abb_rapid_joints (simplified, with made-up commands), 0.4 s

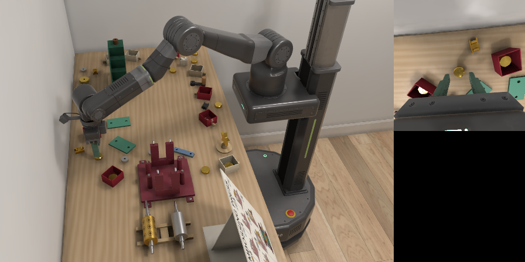R joints -22 74 35 0 71 23, 758 209 49, 0 0 -100, -1 -100 0, 46. Torso joints 487. Base. Camera 628 1318 1097, -15 -73 -67, -98 19 2
MoveAbsJ [-21.8,73.7,35.0,-0.1,71.4,22.5], v10, fine, tool0;
g_MoveTo 46.3;
Set_torso [487.4];
Set_base [0.0,0.0,0.0];

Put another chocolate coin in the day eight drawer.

MoveAbsJ [-21.8,74.8,34.9,0.0,70.4,22.4], v30, fine, tool0;
Set_base [0.0,0.2,0.0];
